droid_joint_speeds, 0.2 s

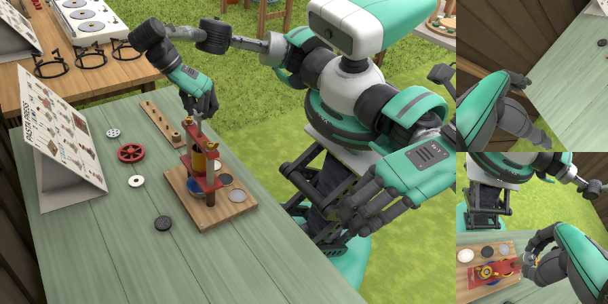R joints 120 24 -81 61 136 -113 -85, 511 -91 1072, 0 0 -100, -76 65 0, 20, tips 15 28 124, 23 64 125, 6 63 124, -10 40 64, -21 39 58. L joints 104 66 -28 90 86 -115 4, 459 397 1185, 0 0 -100, -95 30 0, 96, tips 15 12 123, 21 -106 124, 4 -106 125, -13 -107 122, -28 -104 102. Torso joints 157. Base. Camera 836 561 1592, -40 -63 -67, -86 51 3

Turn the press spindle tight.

[0.05, 0.60, -0.10, 0.76, -0.01, 0.96, 1.19, 0.95, 0.005, 0.025, -0.011, -0.003, -0.018, -0.005, 0.002, -0.015, -0.006, 0.000, 0.000, -0.009, 0.000, 0.000, 0.000, -0.03, 0.01, 0.00, 0.04, 0.01, 0.02, 0.02, 0.00, 0.000, 0.000, 0.000, 0.000, 0.000, 0.000, 0.000, 0.000, 0.000, 0.000, 0.000, 0.000, 0.000, 0.000, 0.000, 0.008, 0.000, 0.000, 0.00]
